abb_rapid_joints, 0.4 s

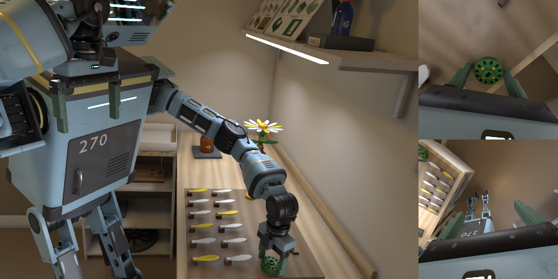R joints 129 46 -65 118 128 -116 85, 303 -206 519, 0 0 -100, 0 -100 0, 110. L joints 83 19 -89 49 77 -72 99, 587 204 27, -1 1 -100, 92 -39 -2, 72. Torso joints 484. Base. Camera 828 -592 733, -50 79 -36, 83 56 7
T_ROB_R: MoveAbsJ [128.7,45.8,-65.0,118.5,127.6,-115.8,85.4], vmax, fine, tool0;
T_ROB_R: g_MoveTo 110.0;
T_ROB_L: MoveAbsJ [82.6,19.0,-89.0,49.4,77.3,-72.2,99.4], vmax, fine, tool0;
T_ROB_L: g_MoveTo 72.4;
Set_torso [484.1];
Set_base [0.0,0.0,0.0];

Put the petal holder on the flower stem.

T_ROB_R: MoveAbsJ [128.9,45.8,-64.9,118.4,127.7,-115.8,85.4], vmax, fine, tool0;
T_ROB_L: MoveAbsJ [83.1,18.7,-90.6,48.7,78.6,-71.3,99.1], vmax, fine, tool0;
T_ROB_L: g_MoveTo 47.4;
